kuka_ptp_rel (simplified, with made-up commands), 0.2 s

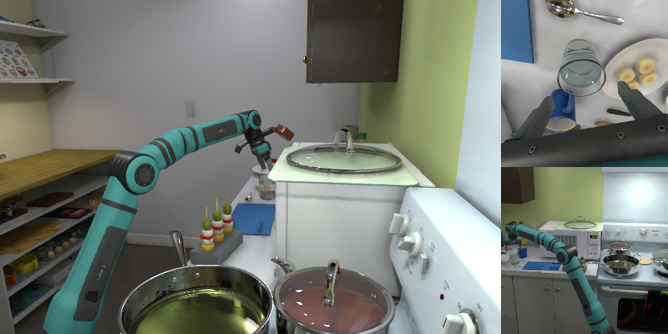R joints -53 25 59 -11 77 32, 643 704 128, 35 14 -93, -37 93 0, 97. Base. Camera 642 -783 491, -5 97 -23, 100 5 -2

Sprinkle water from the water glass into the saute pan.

PTP_REL {A1 0.17, A2 -0.05, A3 1.63, A4 -0.02, A5 -1.58, A6 0.15}
